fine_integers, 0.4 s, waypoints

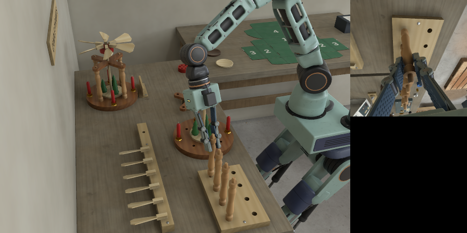R 472 162 163, -11 39 -91, -96 -27 0, 21. Base. Camera 823 1000 900, -22 -79 -58, -96 27 -1
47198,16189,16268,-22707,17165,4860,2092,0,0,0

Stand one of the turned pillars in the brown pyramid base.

43522,12493,21538,-22715,17161,4852,18,7,-13,0
